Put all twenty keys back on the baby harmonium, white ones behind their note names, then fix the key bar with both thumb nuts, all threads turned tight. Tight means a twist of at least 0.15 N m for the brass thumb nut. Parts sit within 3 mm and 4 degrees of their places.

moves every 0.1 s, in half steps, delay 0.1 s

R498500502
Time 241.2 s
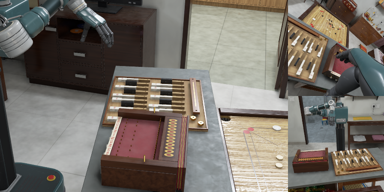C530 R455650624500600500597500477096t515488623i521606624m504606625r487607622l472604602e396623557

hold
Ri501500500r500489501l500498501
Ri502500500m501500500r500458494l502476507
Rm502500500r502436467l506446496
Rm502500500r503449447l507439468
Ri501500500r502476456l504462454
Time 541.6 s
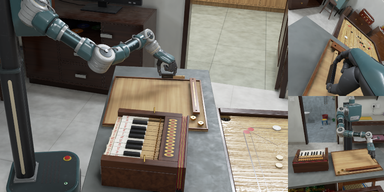C530 R533724712507600501599494489034t515513624i522581626m506543574r490540566l479539560e457678645

hold
hold
R498482500e508488497
R497464496e509482490
R492454477e504482473
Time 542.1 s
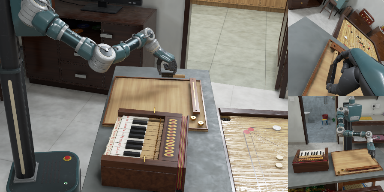C530 R533721712507600501599494489034t515513624i522581626m506543574r490540566l479539560e458676644

R486458454
R480462430504502499500
R475468413506504501500
R474472403506504501500
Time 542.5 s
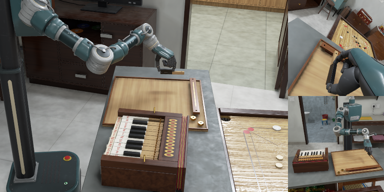C530 R529713698506600503599494487034t515513624i522581626m506543574r490540566l479539560e454674630

R473472401506504501500e462480409
R473472401
R473472401504502499500
R471472401504502499500
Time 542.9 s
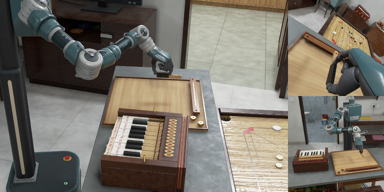C530 R524707676507600507599494485034t515513624i522581626m506543574r490540566l479539560e445670611

R471474399504504501500
R473472399506504501500
R473472399e435454428
R473472399504502499500e434446432
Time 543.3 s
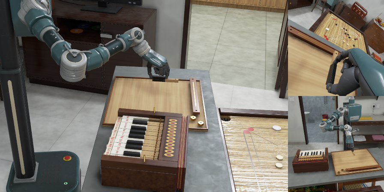C530 R519702654507599510598495483034t515513624i522581626m506543574r490540566l479539560e432662594

R471474401506504501500
R471474399506504501500
R473476399504504499500
R473480399504504499500
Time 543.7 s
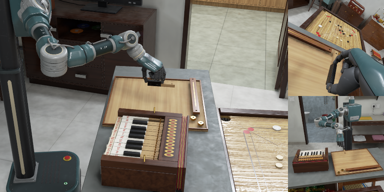C530 R513697633507599514598496480034t515513624i522581626m506543574r490540566l479539560e417650583

R471486399504502501500
R471490397504502499500
R470494395504504499500
R470496395504504499500
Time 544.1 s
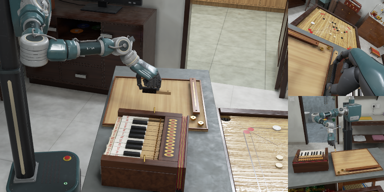C530 R508695611507598517597497477034t515513624i522581626m506543574r490540566l479539560e403638577

R473498397506502499500
R474504403506502501500
R473512413504504501500
R481526438
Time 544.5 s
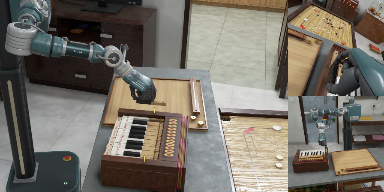C530 R503697590507597521597498475034t515513624i522581626m506543574r490540566l479539560e395629576

R488540464
R494540487
R496532499
R496518503
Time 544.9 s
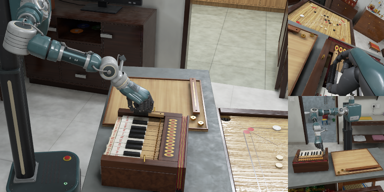C530 R501705584507597521597498475034t515513624i522581626m506543574r490540566l479539560e396629576

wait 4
R499498504
hold
R499498504
hold
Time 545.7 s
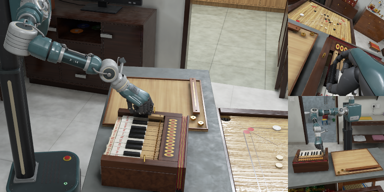C530 R501705584507597521597498475034t515513624i522581626m506543574r490540566l479539560e396630576

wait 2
R497500505
R497502505
R497504505
R498504502
R498504502
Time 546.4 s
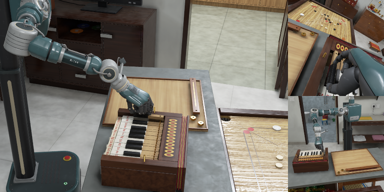C530 R501706585507597521597498475034t515513624i522581626m506543574r490540566l479539560e396630576

R498504502
R498504502
R498504502
hold
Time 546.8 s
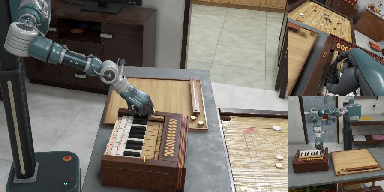C530 R502708585507597521597498475034t515513624i522581626m506543574r490540566l479539560e397631576

hold
hold
R497500505501502496500
R495502505501502492500
R494504503499498494500
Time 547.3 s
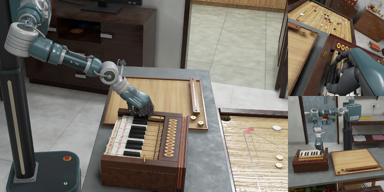C530 R502708585509597522596497474034t515513624i522581626m506543574r490540566l479539560e396630576

R496502499500494498500
R497500496500492498500
R498498498500494498500
hold
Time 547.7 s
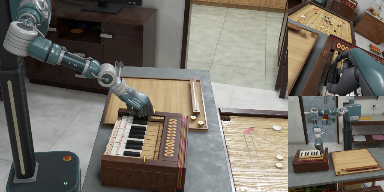C530 R501709584511597522597494478034t515513624i522581626m506543574r490540566l479539560e396630576

R497498505
R497500509500506500500
R498500511500510500500
R497498509500508498500
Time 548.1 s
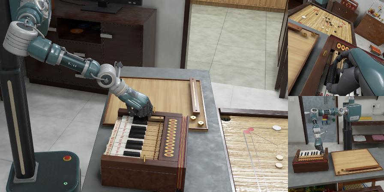C530 R501709584511597522597494476034t515513624i522581626m506543574r490540566l479539560e396630576

R497498507
R496500501500496498500
R497500496500492498500
R497500496500492498500
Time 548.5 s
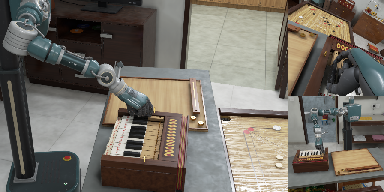C530 R501709585513597522597493475034t515513624i522581626m506543574r490540566l479539560e396629576

R496500499497494496500
R496502503495498495500
R495502507491500495500
R498504512486504502500
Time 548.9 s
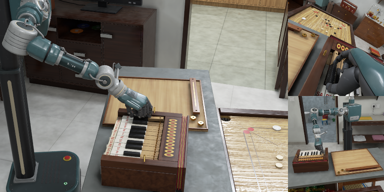C530 R501709584515597520597490478034t516513624i522581626m506543574r490540566l479539560e396629576

R501502516481506509500
R502502514484506513500
R502502510488506512500
R499504506493502509500
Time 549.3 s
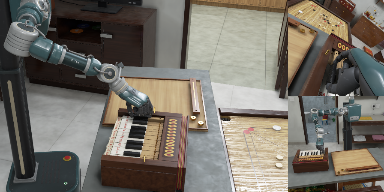C530 R501710586509599508597494476034t516513624i522581626m506543574r490540566l479539560e398632576

R499502504
R498502502500498502500
hold
hold
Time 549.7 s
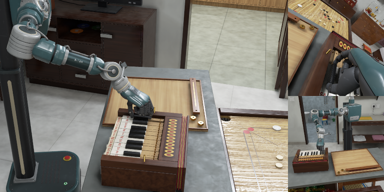C530 R502711586505600507597496476034t516514624i522581626m506543574r490540566l479539560e398633576

hold
hold
R496498503
R496498501
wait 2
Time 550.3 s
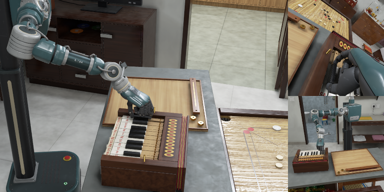C530 R502711586505600507597496476034t516514624i522581626m506543574r490540566l479539560e398633576

hold
Rt501505500i500494500
Rt500499500i500499500
Ri500501500
Rt500498500i500501500
Rt500498500i500502500
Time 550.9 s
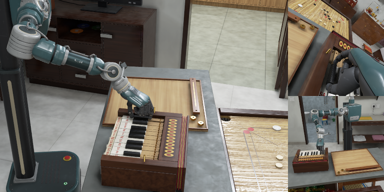C530 R501711586505600507597496476036t516512624i522583626m506543574r490540566l479539560e398633576

Rt500497500i500502500
Ri500503500
Rt500496500i497502500
Ri495501500
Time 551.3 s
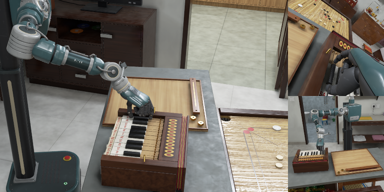C530 R501711586505600507597496476041t515509624i522586626m506543574r490540566l479539560e398633576

R498494502i495500500
R496486503i496500500
R496476503i497500499
R497462505
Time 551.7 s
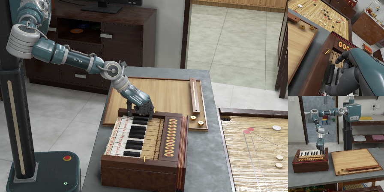C530 R501709586505600507597496476043t516507625i516586626m506543574r490540566l479539560e398632576

R498446502
R498450502
hold
R498494502
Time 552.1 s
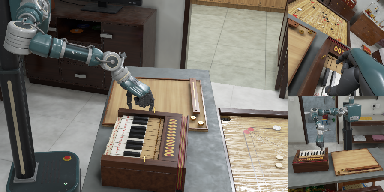C530 R501700586505600507597496476043t516507624i515586625m506543574r490540566l479539560e396629576

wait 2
Ri500501501
Rt499496500i502506501m500501511
Rt499489500i505509501m499511532
Rt500484499i506515499m499540547
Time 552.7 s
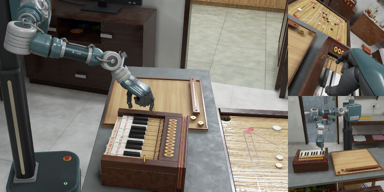C530 R501700586505600507597496476047t515505625i516590626m506543581r490540566l479539560e396629576

Rt500485498i506511499m501559538
Ri504509498m501545518
Rm501525502
Rm500511499
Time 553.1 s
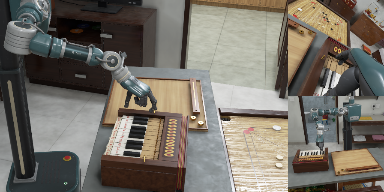C530 R501700586505600507597496476096t515488623i523604625m506598626r490540566l479539560e396629576

hold
hold
R515492526t500509502i500493501m500495500
R533486551t500515502i500488501m500489500
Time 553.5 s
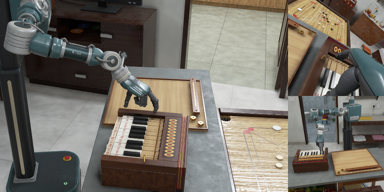C530 R502700586505600506597497476096t515488623i523606624m506606625r490540566l479539560e397630576

R549490575498496502500t500516501i500486501m500487500
R555496584498494502500t500512500i501488500m500488500
R559500587498494500500t500510500i501488500m500488500e571568523
R559498587498496500500t500512500i500489500m500488500e576558530
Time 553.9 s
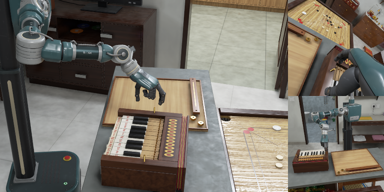C530 R512699601504600506598497479069t515505624i524589625m506591625r490540566l479539560e409644579

R560500589498494500500t500512500i500488500m500488500e577558538
R557504588498494500500t500503500i500499500m500499500e576556544
R557510588498494500500t501513498i499494499m500494499r500500498l500500498e575552550
R557514586498496500500t500501500i500497500m500496500r500501500l501500500e576542554
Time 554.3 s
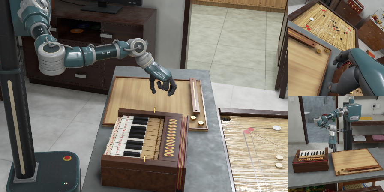C530 R526699620503600505599498483049t515516625i524579625m506581625r490540566l479539560e425655588

R557520586498496500500t500506499i500495499
R557524586498494500500t501516496i499489498m500490498r500501498l500501498
R555530584498494500500t500501500i500499500m500499500r500500501l500500501
R554534582498494500500t500494501i500503501l500500501
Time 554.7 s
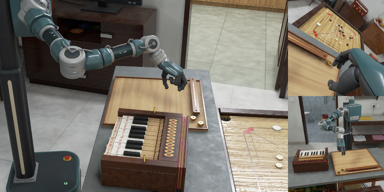C530 R538704638502600503599499487027t516529622i523569624m506572624r490541564l479540558e441663602

R554534582498496500500
R555532584498496500500
R555532584496494501500
R554532582
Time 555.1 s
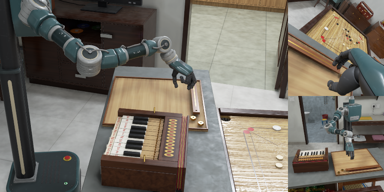C530 R551711655500600502600500491041t515519624i523575625m506575625r490541566l479539560e453667619

R550534579498494500500
R546534571498494500500
R538534558
R528534546500498498500
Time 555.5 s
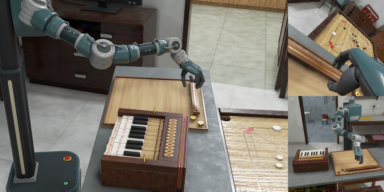C530 R562719671499600500600501495041t515519624i523575625m506575625r490541566l479539560e462667640

R514534524
R501530508
R496518501
hold
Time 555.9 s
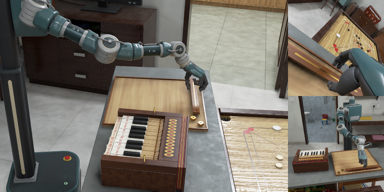C530 R565726676500600500600500496041t515519624i523575625m506575625r490541566l479539560e463668646

hold
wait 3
R496498499
hold
R496498501
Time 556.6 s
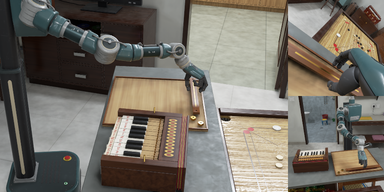C530 R565726676500600500600500496041t515519624i523575625m506575625r490541566l479539560e462668646

hold
hold
R498506500
R498516500502500500500
R498522500
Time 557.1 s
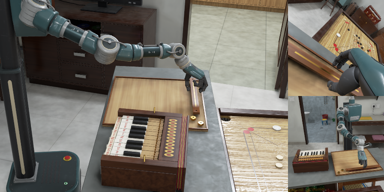C530 R565727676500600501600500496041t515519624i523575625m506575625r490541566l479539560e463668647

R496520501502500498500
R496514501
hold
R496500503
